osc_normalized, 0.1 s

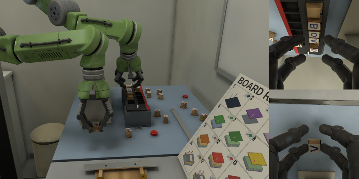R 359 -262 80, 1 -9 -100, -100 -5 -1, 15, tips 18 -15 146, 18 16 146, -18 17 147, -18 -17 147. L 485 1 127, 7 50 -87, -100 3 -6, 28, tips 19 22 147, 18 -22 147, -18 -22 146, -18 21 146. Base. Camera 405 -883 434, 11 93 -36, 99 -11 2

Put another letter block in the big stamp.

[0.111, 0.049, 0.028, 0.043, -0.004, -0.016, 0.76, 0.000, 0.000, 0.000, 0.000, 0.000, 0.000, 0.000, 0.000, 0.000, 0.000, 0.000, 0.000, -0.011, 0.176, 0.000, -0.015, -0.004, -0.077, 0.56, 0.000, 0.000, 0.000, 0.000, 0.000, 0.000, 0.000, 0.000, 0.000, 0.000, 0.000, 0.000, 0.000, 0.000, 0.000]
